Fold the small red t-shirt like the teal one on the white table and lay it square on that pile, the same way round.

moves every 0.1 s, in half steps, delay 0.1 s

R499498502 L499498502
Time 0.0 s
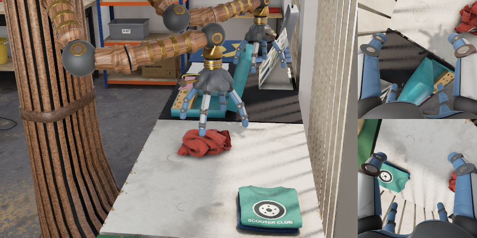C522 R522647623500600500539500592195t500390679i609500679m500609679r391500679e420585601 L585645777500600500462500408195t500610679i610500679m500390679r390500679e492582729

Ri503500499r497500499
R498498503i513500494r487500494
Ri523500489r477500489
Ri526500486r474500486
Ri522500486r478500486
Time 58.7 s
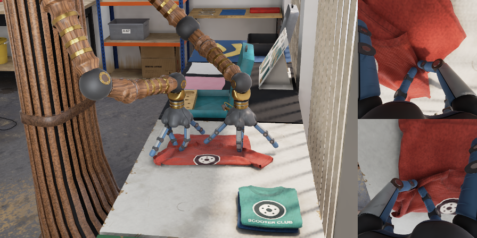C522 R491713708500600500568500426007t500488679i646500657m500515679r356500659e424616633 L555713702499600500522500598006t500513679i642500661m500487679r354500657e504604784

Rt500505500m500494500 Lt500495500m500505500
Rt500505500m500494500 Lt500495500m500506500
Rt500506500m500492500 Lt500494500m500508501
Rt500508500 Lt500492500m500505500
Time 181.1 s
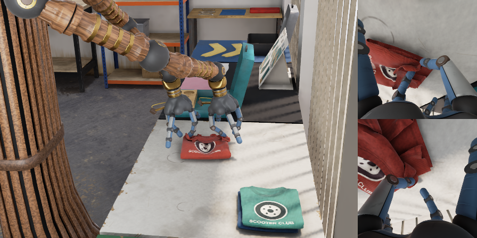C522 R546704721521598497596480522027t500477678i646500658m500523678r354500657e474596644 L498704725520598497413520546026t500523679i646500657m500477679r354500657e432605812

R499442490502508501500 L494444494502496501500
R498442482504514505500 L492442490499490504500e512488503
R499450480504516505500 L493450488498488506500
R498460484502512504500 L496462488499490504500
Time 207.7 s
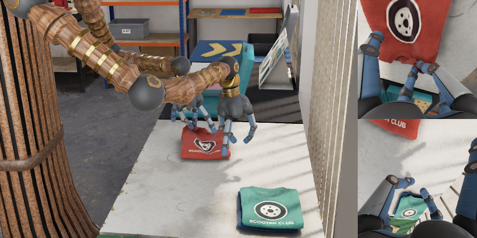C522 R549683656517598498587484454026t500477679i646500658m500523678r354500657e470606578 L507700733516598512435519426000t500510682i616500677m500493683r385500677e414631791

L498508511500492500500e512488515
L500512514500492500500e509490511
L502514516499492497500e501494506
L500514514499492497500
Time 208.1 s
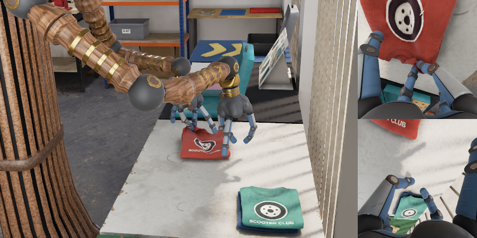C522 R549683656517598498587484454026t500477679i646500658m500523678r354500657e470606578 L508702736515598512439519423000t500510682i616500677m500493683r385500677e415629793

L499514512499494497500
L498514511502494497500
L499512509502496497500
L499508504501498498500
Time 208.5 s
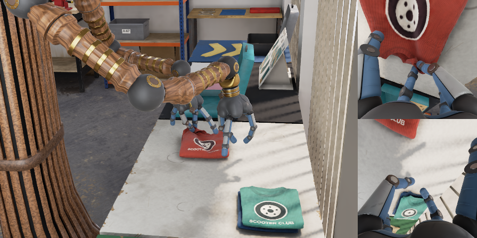C522 R549683656517598498587484454026t500477679i646500658m500523678r354500657e470606578 L508706739517598513444520420000t500510682i616500677m500493683r385500677e413629793

L498502503501498498500
L497500501
hold
hold
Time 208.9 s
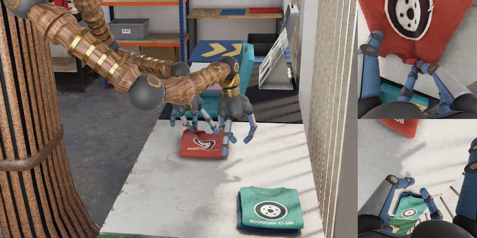C522 R549683656517598498587484454026t500477679i646500658m500523678r354500657e470606578 L508707740517597514445521420000t500510682i616500677m500493683r385500677e413629793

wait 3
Lt500466475i502500499m500549462r497500499
Lt500486488i514500492m500525482r486500493
Lt500508497i521500488m500494495r481500489
Lt500515498i522500487m500485496r478500487
Lt500517499i518500487m501476497r482500487
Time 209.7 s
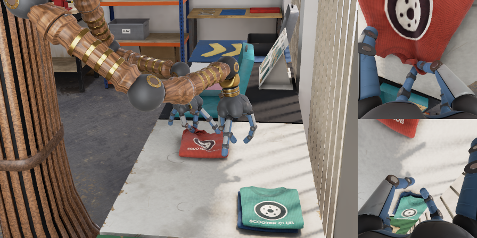C522 R549683656517598498587484454026t500477679i646500658m500523678r354500657e470606578 L508707740517597514445521420006t500516678i635500666m499491678r367500667e413629793

Li511500491m501480500r488500491
Lt500503500i505500496m500491501r493500494
Li505500496m500499501
Lt500493497i501500499m500510496r501500500
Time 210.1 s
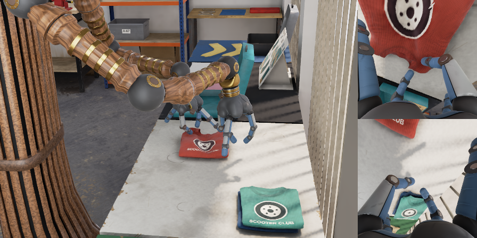C522 R549683656517598498587484454026t500477679i646500658m500523678r354500657e470606578 L508707740517597514445521420034t500527679i645500659m500473679r355500658e413629793

Lt500483491i497500503m500524487r507500506
Lt500498499i501500499m500503498r499500500
Lt500496498i499500501m500507497r503500503
Lt500510506i503500497m500486508r496500496
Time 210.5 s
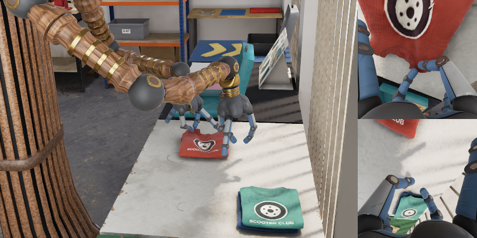C522 R549683656517598498587484454026t500477679i646500658m500523678r354500657e470606578 L508707740517597514445521420015t500519675i644500659m500484673r357500660e413629793

Lt500507504
hold
Li504500496
hold
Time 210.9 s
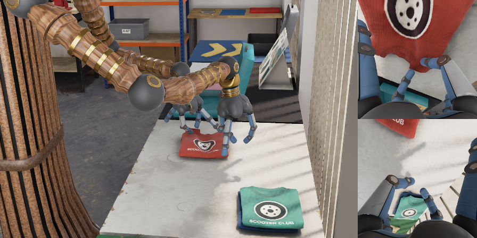C522 R549683656517598498587484454026t500477679i646500658m500523678r354500657e470606578 L508707740517597514445521420031t500526679i643500660m500475679r354500657e413629793

hold
L498496499
L497486498
L496476499
L495462497500502500500
L491454492497506501500e521478526
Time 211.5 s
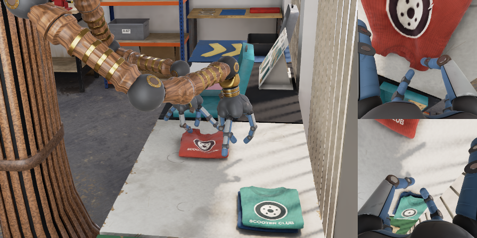C522 R549683656517598498587484454026t500477679i646500658m500523678r354500657e470606578 L508704740517598514444521420031t500526679i643500660m500474679r354500657e413628794

L488452485496512502500e535462541
L487456479496516502500e532466531
L487464479498514503500
L490474483499510502500
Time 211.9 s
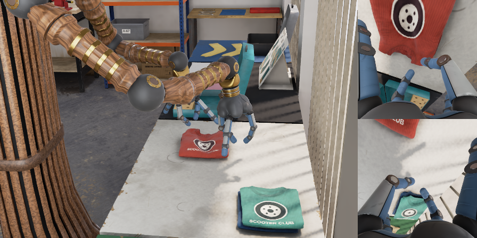C522 R549683656517598498587484454026t500477679i646500658m500523678r354500657e470606578 L505694737517598510437519425032t500526679i643500660m500474679r354500657e417622801

L494486491
L497494498499502502500
L498498499
hold
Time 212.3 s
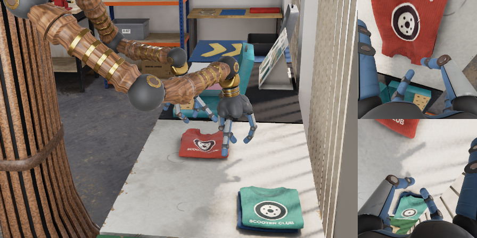C522 R549683656517598498587484454026t500477679i646500658m500523678r354500657e470606578 L505691735517598508434517427032t500526679i643500660m500474679r354500657e418621802

hold
hold
R493502510501500503500t500497500m500503501 L494500484501506498500
R492506523503500507500 L489500466501512498500
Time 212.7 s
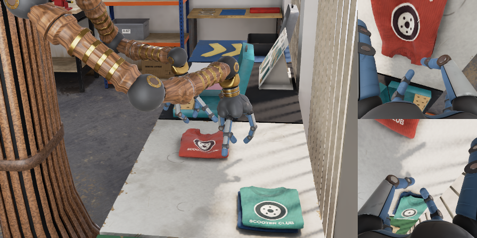C522 R549683657516599498588485454027t500477679i646500658m500523678r354500657e470606579 L505692734517598508433518428032t500526679i643500660m500474679r354500657e418621801

R489512538503500509500e518494538 L484500448501520498500
R486516549505498513500e521492548 L482500437503526499500
R486518553504498515500e519494554 L479502431503528499500
R484516552504498515500e517496557 L479502431503528499500
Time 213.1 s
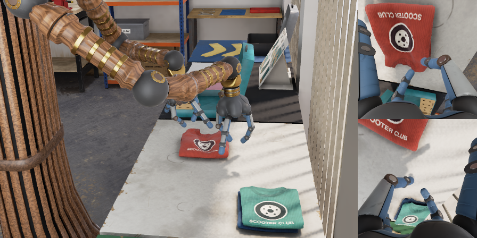C522 R546687667507600501589494455032t500474679i646500658m500526679r354500657e474605588 L501692721519598507421519441032t500526679i643500660m500474679r354500657e425622799

R484516552505498513500e515494556 L479502431503528499500
R484518552505500513500 L479502431502528501500
R486526546505500513500 L480512433502528501500
R485534540505498513500 L484524438503528499500
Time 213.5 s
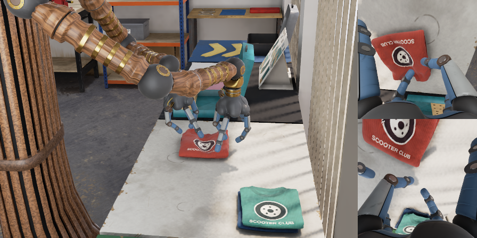C522 R543692679495600504589506455032t500474679i646500658m500526679r354500657e476604600 L498694706519598505411520460032t500526679i643500660m500474679r354500657e433624794

R485538536505498513500 L486530442503528499500
R485538533507498512500 L486528445504528501500
R488530525504498508500 L488524453504522501500
R490520518503498507500 L490516464503516499500
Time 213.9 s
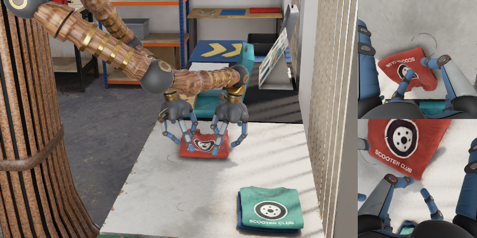C522 R540700686486599507589516457032t500474679i646500658m500526679r354500657e476604611 L496700695520598504404520479032t500526679i643500660m500474679r354500657e440625787

R494508508 L492506483
R496500502 L496500495
hold
hold
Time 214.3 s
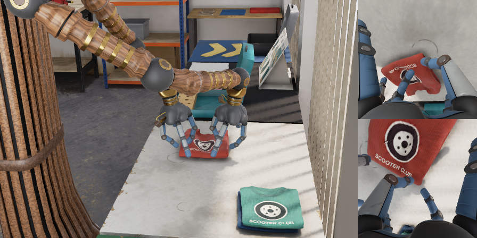C522 R539702688484598507589517458032t500474679i646500658m500526679r354500657e476604614 L495701693520598504404521482032t500526679i643500660m500474679r354500657e441626786

R497506498 L498506499
R497514498 L498514499
R497522498 L496524499e504498501
R498528499 L494530501e503500499
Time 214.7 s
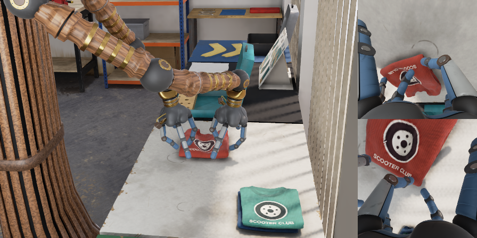C522 R539705687484598508589517458032t500474679i646500658m500526679r354500657e475605615 L495705693520598504404521482032t500526679i643500660m500474679r354500657e441626786

R497532498 L497532501
R496530499 L497530501
R497522498 L498524499
R497516498 L497518498
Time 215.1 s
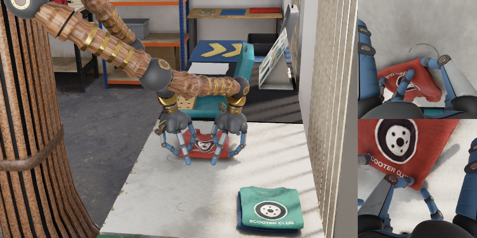C522 R539712688484598508589518457032t500474679i646500658m500526679r354500657e474606620 L495712693520598504404521482032t500526679i643500660m500474679r354500657e441627785

R497508498
hold
L498498499
hold
hold
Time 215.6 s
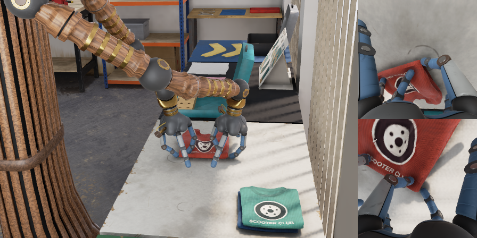C522 R539713688484598508589517458032t500474679i646500658m500526679r354500657e474606620 L495713693520598504404521482032t500526679i643500660m500474679r354500657e440627785

hold
Rt500504500m500496500 Lt500497500i503500497m500503500
Rt500506500m500494500 Lt500495500m500505500
Lt500495500
Rt500506500m500494500 Lt500495500m500505500
Rt500506499m500494499 Lt500495500m500505500
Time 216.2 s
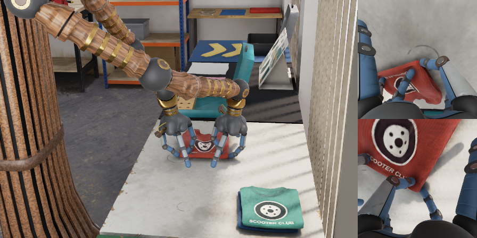C522 R539713688484598508589517458022t500479679i646500658m500521679r354500657e474606620 L495713693520598504404521482023t500521679i642500661m500478679r354500657e440627785

R497498498t500506499m500494499 Lt500495500m500506500
Rt500506499m500494499 Lt500495500m500506500
Rt500505500m500495500 Lt500495500m500507499
Rt500505500m500495500 Lt500494500m500507499
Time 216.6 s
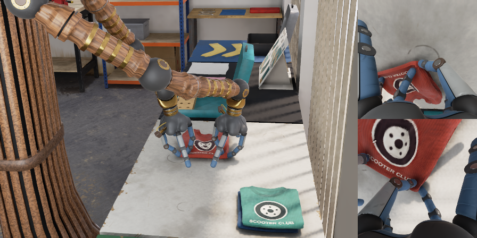C522 R539713688484598508589517458010t500485679i646500658m500515679r354500657e474606620 L495713693520598504404521482013t500515679i642500661m500482680r354500657e440627785

Rt500506500m500495500 Lt500494500m500508499
Rt500507499m500494499 Lt500494499m500508498
Rt500504499m500493500 Lt500493499m500509498
Rt500502498m500492501 Lt500493500m500504498
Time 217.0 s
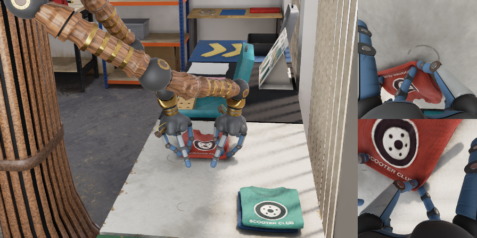C522 R539713688484598508589517458003t500489681i646500658m500511680r354500657e474606620 L495712693521598504404521482004t500510680i642500661m500486681r354500657e440627785

Rm500491500 Lt500492500
Rt500511494i499500501m499484491r502500501 Lt500488495i503500497m500517491r501500501
Rt500523486i494500505m499470475r507500506 Lt500479484i499500500m500535478r503500503
Rt500534477i493500506m499457459r508500506 Lt500469474i496500503m500549462r506500505
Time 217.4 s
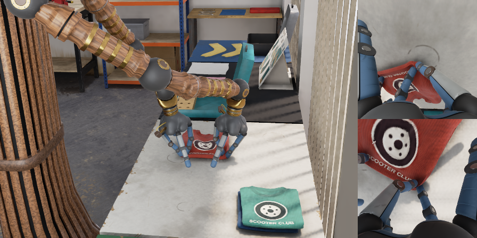C522 R539713688484598508589517458001t500488680i645500658m501508683r355500658e474606620 L495712693521598504404521482001t500506682i642500661m500486682r355500657e440627785

Rt500534475i492500506m499453455r508500506 Lt500466472i494500505m500551458r508500506
Ri492500506m499451456r508500506 Lt500466473i495500504m500549459r508500506
Ri492500506r508500505 Li496500503r508500506
Rt500531477i492500505m499451457r508500505 Li496500502r508500505
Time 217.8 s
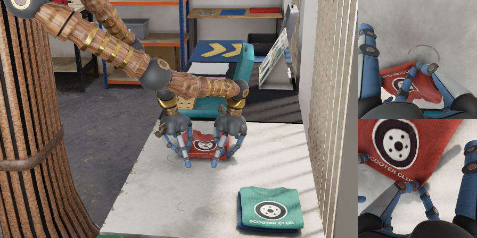C522 R539713688484598508589518458000t500492678i636500665m501511682r365500666e474606620 L495712693521598504404521482000t500508681i634500668m500489681r363500664e440627785

Ri492500505r508500505 Li497500502m500548459r508500505
Ri492500505r508500505 Li498500501r508500505
Ri492500505r507500504 Li495500503r507500504
Ri491500505r507500504 Li495500503r506500504
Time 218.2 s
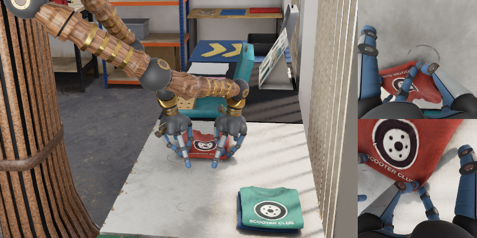C522 R539713688484598508589518458000t500492678i627500672m501511682r374500671e474606620 L495712693521598504404521482000t500508680i630500670m500489680r372500670e440627785

Ri493500504r507500504 Li495500503r506500504
Ri495500502r506500503 Li496500502r506500503
Ri496500502r505500503 Lr507500504
Lr506500503
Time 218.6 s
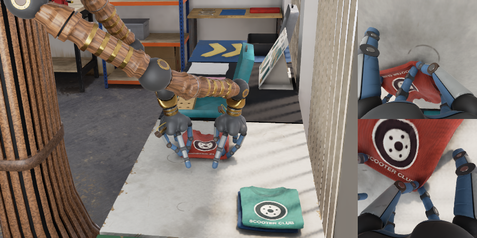C522 R539713688484598508589518458000t500492678i618500676m501511682r382500676e474606620 L495712693521598504404521482000t500508680i623500674m500489680r380500674e440627785

Ri498500501r502500501 Li497500501
hold
Li497500501
Li496500502
Li496500502
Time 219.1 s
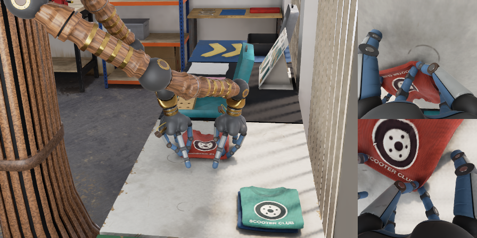C522 R539713688484598508589518458000t500492678i616500677m501511682r384500677e474606620 L495712693521598504404521482000t500508680i619500676m500489680r384500677e440627785

hold
hold
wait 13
R498490496 L497492498
R498482496499500497500 L497484498498502499500
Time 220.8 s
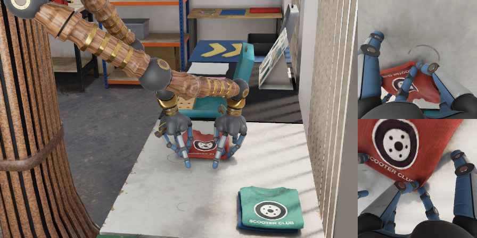C522 R539713688484598508589518458000t500492678i616500677m501511682r384500677e474606620 L495712693521598504404521482000t500508680i616500677m500489680r384500677e440627785

R498472496e510490485 L499474497499502497500
R499464497498500496500 L501466496499500497500
R501460496498500496500 L501462496499500497500
R498462496498500496500 L501464496499502497500
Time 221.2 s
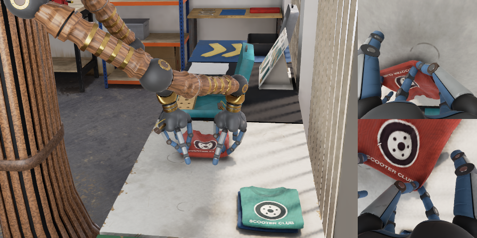C522 R539706687487599506589515457000t500493678i616500677m501511682r384500677e475605614 L495705693523597503404523483000t500508680i616500677m500489680r384500677e441626786

R500462493 L502464494498502496500
R503464492498500496500 L503466492
R506468487498500496500 L506468487501502496500
R510470482498500496500 L509472480500502493500
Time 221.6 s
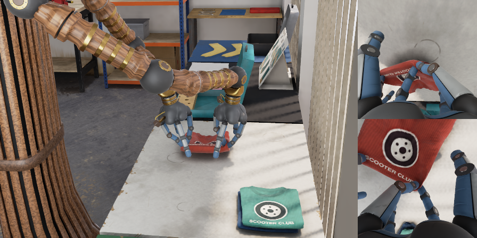C522 R540699686490599505590512457000t500493678i616500677m501511682r384500677e476604609 L496699691525597502404525484000t500508680i616500677m500489680r384500677e442625787

R511472476499500494500 L510474478499502494500
R510472478499500494500 L510474478499502494500
R510472478499500494500 L512472479500502493500
R512472479497500493500 L512472479500502493500
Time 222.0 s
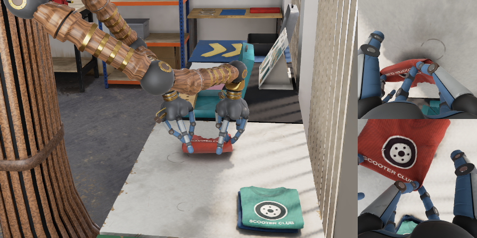C522 R543693682493600504590508457000t500493678i616500677m501512682r384500677e477603604 L499693687529596501405529485000t500508680i616500677m500489680r384500677e444625784

R512472479 L510474478499502494500
R511472481498500496500e510484485 L511474481499502494500
R508478484499500494500 L508478484499502494500
R505484486 L506484487
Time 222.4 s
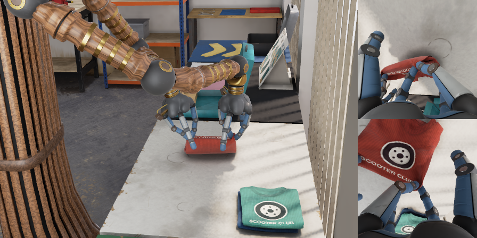C522 R546688678497600502590503457000t500493678i616500677m501512682r384500677e478601599 L502688683533594500407533486000t500508680i616500677m500489681r384500677e447626782

R501490491 L503490492499500497500
hold
L496500499
hold
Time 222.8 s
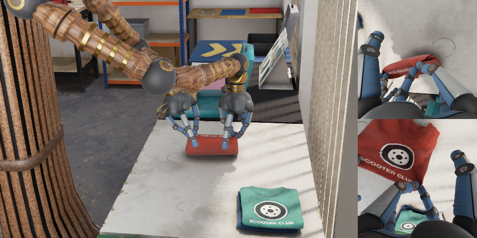C522 R547686676498600502590503457000t500493678i616500677m501512682r384500677e478601598 L503686682535594499407534486000t500508680i616500677m500489681r384500677e447626781

hold
hold
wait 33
R506496492499500497500 L506496492
R515492481499500494500 L515492481499502497500e516496487
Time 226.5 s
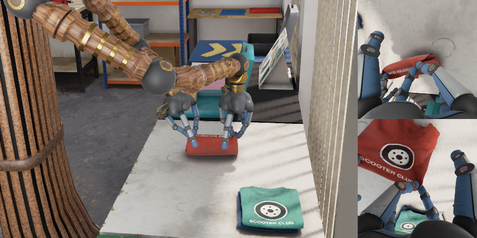C522 R547686676498600502590503457000t500493678i616500677m501512682r384500677e478601598 L503686682535594499407534486000t500508680i616500677m500489680r384500677e448626780

R525490471497500493500 L525490471499504494500e523498480
R532488464498500492500 L531488465498504492500e524502475
R535486463498500492500 L533488462498504492500
R536484461498500492500 L535486463499504490500
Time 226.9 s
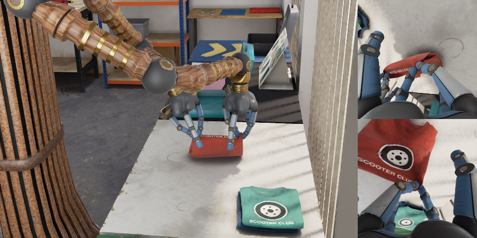C522 R554685670503600501590497457000t500493678i616500677m501512682r384500677e479599595 L510684676538592498408538488000t500508680i616500677m500489681r384500677e453626775

R535486463498500492500 L535486463498504489500
R535486463497500491500 L535488463497504491500
R535486463497500491500 L535486463498504492500
R535486463498500492500 L536486464499504490500
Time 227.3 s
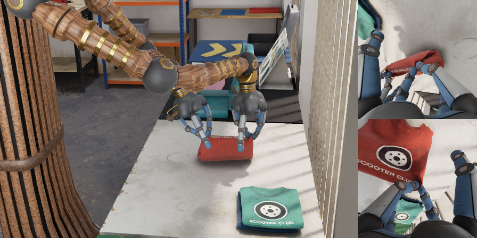C522 R563681661510599499590490457000t500493678i616500677m501512682r384500677e480597592 L519682667544589496411544491000t500508680i616500677m500489681r384500677e457627769

R535486463498500492500e507484490 L535486463498504489500e528492473
R535486463498500489500e508482488 L535488463497504491500
R534486460 L535488463498504492500
R531490458499500494500 L533488462499504490500
